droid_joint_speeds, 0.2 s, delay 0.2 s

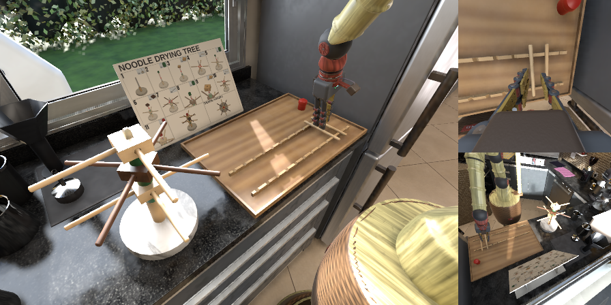R joints 24 7 37 99 -23 32 -9, 485 -267 70, 1 -23 -97, 5 -97 23, 28. Torso joints 262. Camera 115 404 536, 61 -43 -67, -58 -81 -1

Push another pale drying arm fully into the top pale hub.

[0.01, 0.04, 0.06, -0.01, -0.07, -0.10, 0.05, 0.79, 0.000]
